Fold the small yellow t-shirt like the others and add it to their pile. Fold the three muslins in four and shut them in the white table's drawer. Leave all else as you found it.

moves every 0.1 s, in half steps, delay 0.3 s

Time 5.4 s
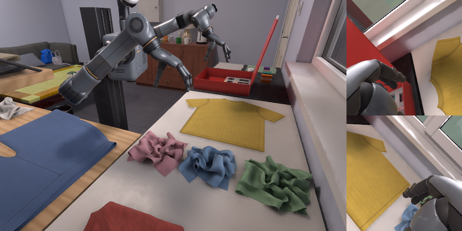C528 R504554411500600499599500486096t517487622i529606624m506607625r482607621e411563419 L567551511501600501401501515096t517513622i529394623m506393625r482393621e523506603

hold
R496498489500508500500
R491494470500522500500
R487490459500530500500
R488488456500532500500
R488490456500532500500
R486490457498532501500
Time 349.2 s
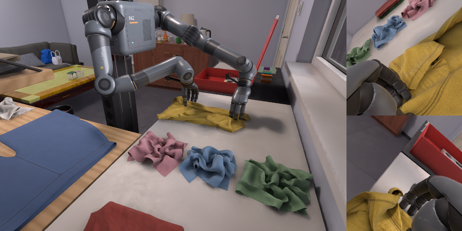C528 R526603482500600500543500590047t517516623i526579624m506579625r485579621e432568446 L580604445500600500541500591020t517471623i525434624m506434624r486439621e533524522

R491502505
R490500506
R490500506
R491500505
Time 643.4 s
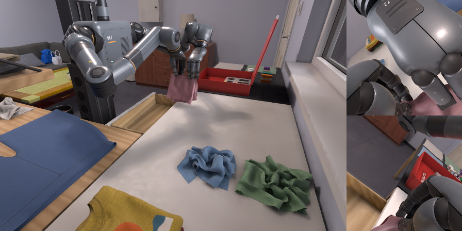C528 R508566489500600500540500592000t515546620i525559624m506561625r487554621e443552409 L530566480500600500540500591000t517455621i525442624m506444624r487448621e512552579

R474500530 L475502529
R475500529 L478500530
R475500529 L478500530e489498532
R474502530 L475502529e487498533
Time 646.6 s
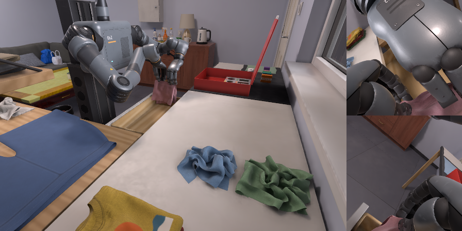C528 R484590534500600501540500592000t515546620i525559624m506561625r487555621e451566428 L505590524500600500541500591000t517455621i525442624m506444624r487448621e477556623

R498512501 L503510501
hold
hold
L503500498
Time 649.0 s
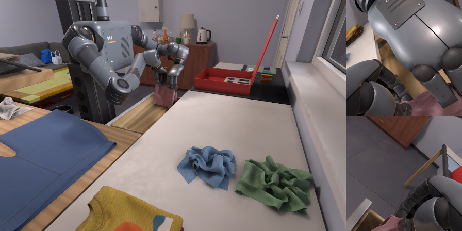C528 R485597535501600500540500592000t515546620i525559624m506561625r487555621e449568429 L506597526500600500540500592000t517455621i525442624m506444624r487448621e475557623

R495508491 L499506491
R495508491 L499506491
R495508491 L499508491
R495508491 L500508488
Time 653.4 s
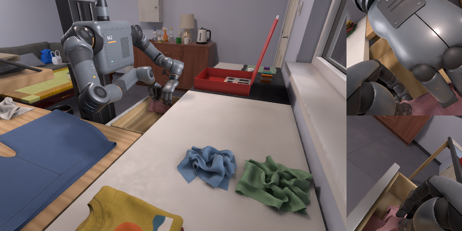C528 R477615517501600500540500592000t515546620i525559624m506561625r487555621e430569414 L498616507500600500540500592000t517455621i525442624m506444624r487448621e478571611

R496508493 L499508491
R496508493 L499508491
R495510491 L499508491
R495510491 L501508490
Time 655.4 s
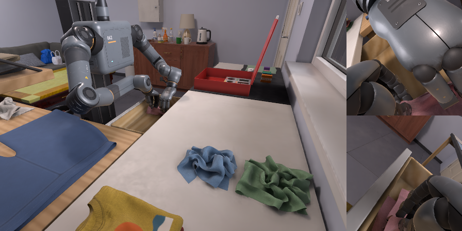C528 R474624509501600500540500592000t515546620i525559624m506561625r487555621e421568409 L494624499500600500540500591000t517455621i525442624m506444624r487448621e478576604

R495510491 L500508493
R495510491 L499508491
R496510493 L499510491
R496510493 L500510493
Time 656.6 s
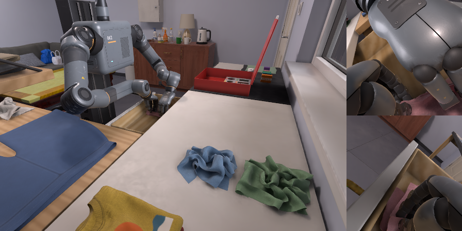C528 R472629505501600500540500592000t515546620i525559624m506561625r487555621e418568407 L493630495500600500540500591000t517455621i525441625m506444624r487448621e477579601

hold
R498502497 L502500496
R496502493501502502500 L502500492
R494502490 L500500488
R493502488 L500500488
R493502488 L500500488
R494502487 L500500488
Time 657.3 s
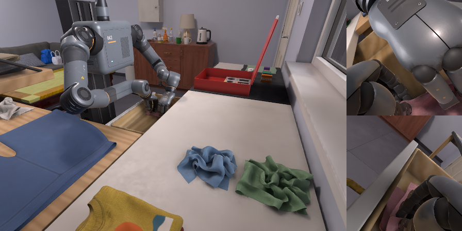C528 R472629504500600500541500591000t515546620i525559624m506561625r487555621e416567406 L493629495500600500540500591000t517455621i525441625m506444624r487448621e478580600

R494502490 L499500487
R494502490 L499500487
R494502487499500503500 L500498488i498522490
R494500487 L500498488
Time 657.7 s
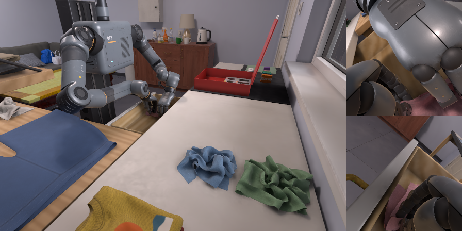C528 R471629501500600500541500591000t515546620i525559624m506561625r487555621e415565405 L492629492500600500540500591000t517455621i525441625m506444624r487448621e478580598

R494500490 L499500487
R494502490 L499500487
R493504488 L498500489
R493504488 L498502489
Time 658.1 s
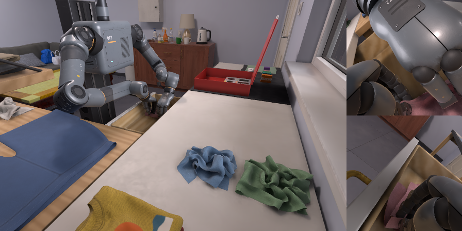C528 R470629499499600500541500591000t515546620i525559624m506561625r487555621e414564403 L491629490500600500540500591000t517455621i525441625m506444624r487448621e478581596

R494504490 L499502487502498499500
R494502490 L499502487
R493502488 L497502488
R493504488 L498502489
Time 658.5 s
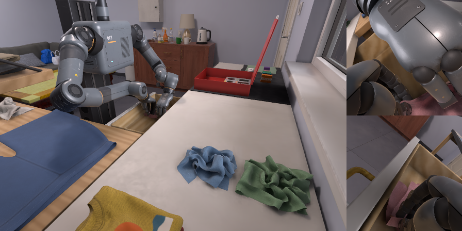C528 R469629497499600500541500591000t515546620i525559624m506561625r487555621e412562402 L490630488500600500540500592000t517455621i525441625m506444624r487448621e479582594

R494504490 L499500491
L501500495
hold
L503500498
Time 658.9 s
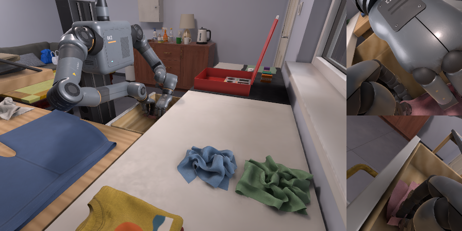C528 R468630495499600500541500591000t515546620i525559624m506561625r487555621e410561401 L489630486500600501540499592000t517455621i525441625m506444624r487448621e479583592

hold
L502500496
R498504497 L502504496
R498508497 L501506495497500499500
R498508497499500498500 L500506496
R497508495t506525487i498481492 L500504496t504474486i498521491m500509496
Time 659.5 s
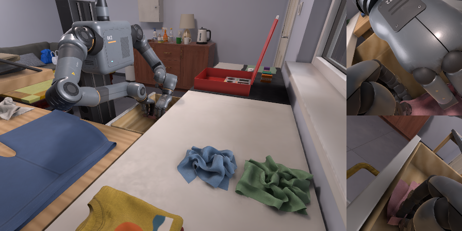C528 R468630494499600500541500591000t515546620i525559624m506561625r487555621e410560401 L489630485500600501540499592000t517455621i525441625m506444624r487448621e479583592

R496508493t505514494i499486495m500491496r500500499 L499502494t503484493i499515495m500506498r500498500
R496506493t503496501i500496499m500496499r500504500 L500502493500502500500t501502500i500504498m500499499r499494500
R498506492t502488503i500501500m500499499r500505500 L500502493t500511502i500499500m500496500r499493500
R497506490t503486503i500503500m500501500r499506500 L499502494t500512502i500498500m500496500r499494500
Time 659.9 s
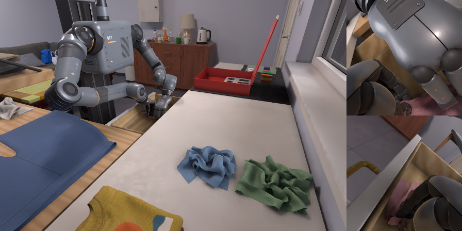C528 R467630494501600500541500591000t514546620i525559624m506561625r487555621e409560401 L488631484500600499540501592000t517455621i525441625m506444624r487448621e478584592

R497504490t502487502i500505500m500503500 L499500494t499513502i500495500m500495501r500495500
R497504490t501493501i500505500m500504500r500504500 L497500495t500509501i500495500m500496500r500495500
R498504492t500497500i501506500m500504500r500503500 L497500495t500508500m500496500r500496500
R498504492t499498500i501506501m500505500r500504500 L497500495t500507500i500496500m500496500r500496500
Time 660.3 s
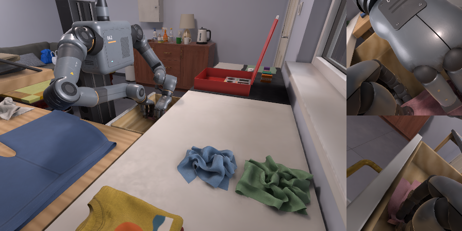C528 R467631493500600500541500591009t517534623i525560624m506560625r486561621e408559400 L488631483500600499541501591008t517465623i525441625m506440624r486441621e479584590

R498502492i501506501m500505500 L499500494t500506500i500497500r500496500
R498502492t499496500i501507501m500506500r500504500 L499500494t500503500i500495500m500496500r500495500
R498504492i501506500m500504500r500503500 L497500495t500501500
R498502492t500497500i501506500m500501500r500503500 L497500495m500497500
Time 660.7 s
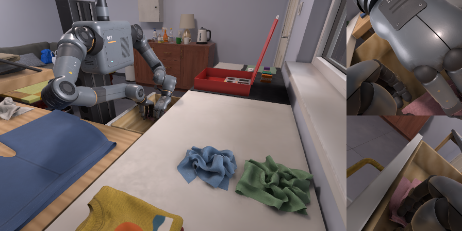C528 R466631491500600500541500591020t517529624i525566624m506566624r486565621e408558399 L487631482500600499541500591022t517474623i525435624m506435624r486435621e479584589

R497500490 L498498492r500499500
R497498488t500498500m500500501r500502500 L497496490i500499500m500498500r500499500
R497498488m500501500 L497496490r500499500
R497496488t500498500 L496494489t500501500i500498500r500498500
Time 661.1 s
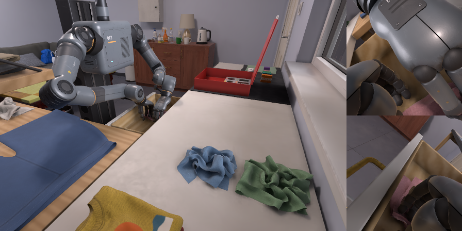C528 R465630490500600500541500591029t517525624i526572625m506570624r485569621e407557399 L487631481500600499541500591028t517476623i526431624m506432624r485431621e479585588

R496496489i500498500r500501500 L494494490m500499500
R497492490m500501500r500501500 L495492491m500499500
R496482493i500498500r500501500 L496484493t500501500m500499500
R497474495t500498500m500501500r500501500 L497474495t500502500i500499500m500498500r500499500
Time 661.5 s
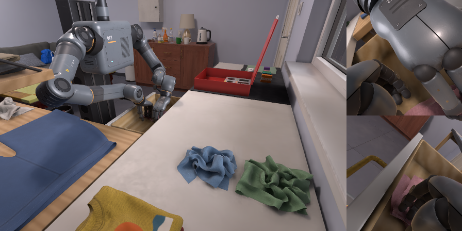C528 R465630488500600500541500591032t516523624i526574625m506571625r485570621e405555397 L486630478500600499541500591030t517476623i526430624m506430624r485430621e479585586

R499474494r500501500 L500472496
R500474496i500501500m500501500r500502500e510472489 L500474496i500498500r500498500
R499480498m500501500e527460486 L498480497i500499500r500499500
R500484500e546444487 L499484498
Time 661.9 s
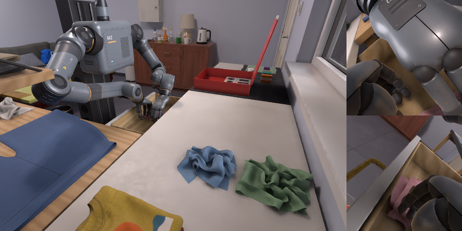C528 R464626486500600500541500591033t516522624i526572625m506571625r485572621e404551396 L485626477500600499540501591033t517478623i526429624m506428624r485428621e480585585

R500486500e569418487 L499486498
R497490495501498502500e568414492 L499488498
R496496493e534452498
Re510486501
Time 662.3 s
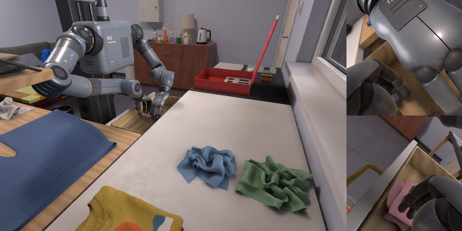C528 R464621486501600500541500591035t516521624i526573625m506572625r485573621e414538393 L485622476500600499540500591035t517479623i526428625m506428624r485427621e481584584

hold
hold
R511484519498500501500e532490506 L510484520
R519468535e565470515 L518468538e500490531
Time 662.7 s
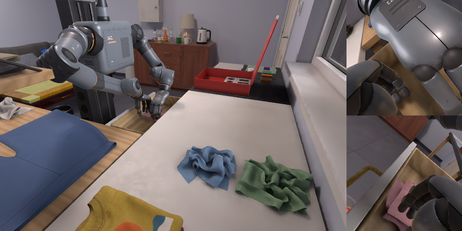C528 R463620485500600500540500592035t516521624i526573625m506573625r485573621e418532392 L485620476500600499541501591035t517479623i526428625m506428624r485427621e482584584

R520462544e578456521 L522462545
R520462544e574456526 L521462546
R520462541e565460526 L519462543502500499500
R522464540e557466529 L519462543e505488516
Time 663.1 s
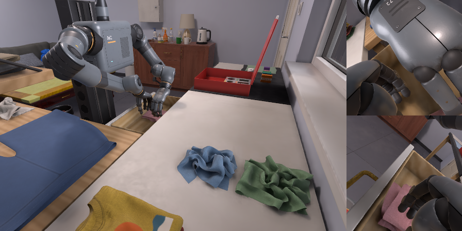C528 R466616490500600500540500592035t516521624i526573625m506573625r485573621e430526395 L487616481500600499540501591035t517479623i526428625m506428624r485427621e482582589

R520462541 L521462543e505480532
R521462543 L521462543
R521462543500500500500 L521462543
R523464538 L521464539r500501500
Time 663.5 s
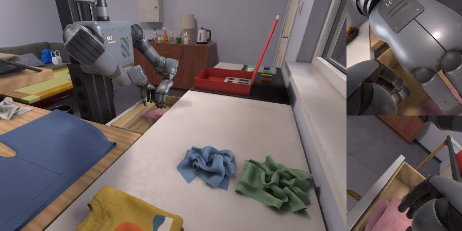C528 R471607500500600500540500592035t516521624i526573625m506573625r485573621e442519401 L492607491500600500540500591035t517479623i526428625m506428624r485427621e483578597

R529466517 L531468521t500496500i500502500m500501500
R535470493500500500500 L542470503t500498500m500502500r500502500
R538472482 L547472493t500494499i500503500
R537474480500500500500 L545474489t500500501i500501500r500502500
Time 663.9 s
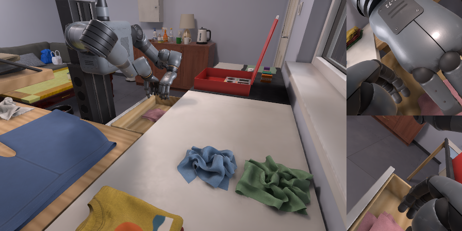C528 R476599508500600500540500592035t516521624i526573625m506573625r485573621e450512407 L497599499501600499540500592034t517479623i526428625m506428624r485428621e484574602

R533480469 L543478493500494500500t500497500i500502500r500501500
R529486455 L540482497498490501500t501493498i500504499m500502499r500501500
R526488447 L539484495497488502500t500501500i500501500m500502500r500501500
R525488445 L538484493496488500500t500502500r500502500
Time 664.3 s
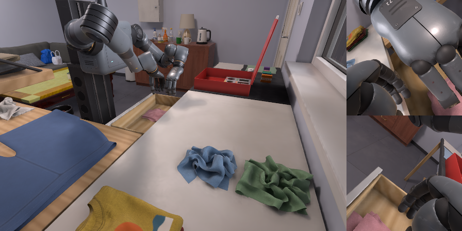C528 R484593504500600500540500592035t516521624i526573625m506573625r485573621e448501408 L507593498500600500540500592029t517475624i526430624m506429624r485430621e490571598

R525490448 L539486495496488500500t500500501i500500501m500499500
R526490450 L540486497496488500500t500500501m500501500r500502500
R526488450e511384603 L538486498496490500500t500497500i500502500r500501500
R527486449e510404602 L537486499497490499500t500490497i500506498m500504499r500501500
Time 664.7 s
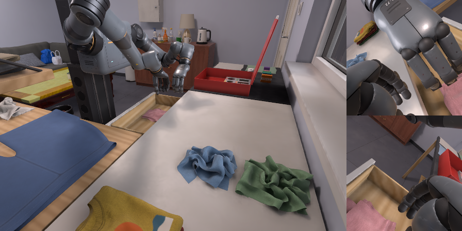C528 R489590493500600500540500592035t516521624i526573625m506573625r485573621e443487411 L515589497499600497531503595026t517474623i525432624m506431624r485431621e492570597

R522488459e497468530 L529488499498490501500t499500500i500501500m500499501r500501500
R511494472e486518464 L520492495498494501500t500503501m500501501
R507498473e480536444 L516492492497496499500
R505498474498500501500e483530456 L517494497497494499500
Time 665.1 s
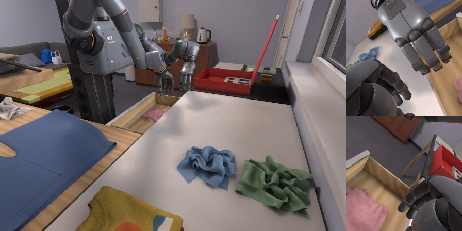C528 R495588483500600500540500592035t516521624i526573625m506573625r485573621e444470426 L524586496499600494524506597017t517468622i525436624m506433624r486433621e494569596

R510496473e487520471 L522492501498494501500t500500499i500501500m500502500r500501500
R518492464e486516476 L531488500498492501500t500499500
R520492448501500502500e482516474 L530488496496490500500
R518494438e479518473 L518492491496490500500
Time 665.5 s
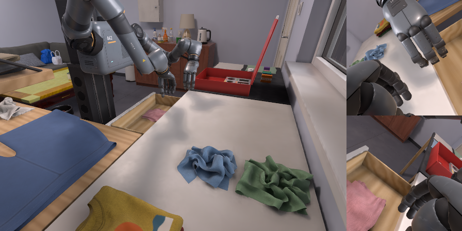C528 R497587477500600499540500592035t516521624i526573625m506573625r485573621e440476416 L528585495499600493519507598022t517472624i525434625m506433625r486433621e495569595

R514498433e476518472 L508496490496490500500r500501500
R512498434e478518476 L507496491493490500500
R513496436e479518477 L505496492493490500500i500501500m500501500
R513496436e478522476 L505498492493490500500
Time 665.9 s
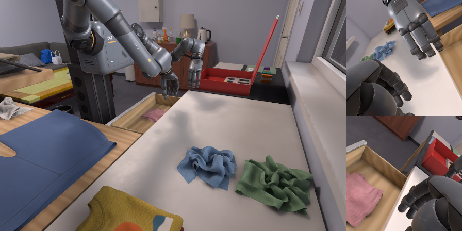C528 R501585465500600500541500591035t516521624i526573625m506573625r485573621e436480410 L533583494499599490512510599020t517471624i525435625m506435625r486434621e495569593

R513498436e480528475 L505498490493490500500t500499500r500501500
R515498435e483530475 L505496490493490500500
R515496435498500501500e483532475 L507496491493490500500i500501500m500501500
R515496435e484534477 L508496493495490499500
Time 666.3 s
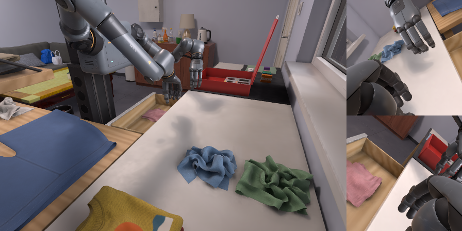C528 R504584450500600500540500591035t516521624i526573625m506573625r485573621e431485405 L534582492500599484505516599019t517471624i525436625m506436625r486435621e494571593

R513498436e486534480 L505498492495490499500t500499500
R513498436e490534483 L504498491494490501500
R515498435e491534485 L505496490494490501500m500501500r500501500
R515496435e494532487 L507496491493490500500
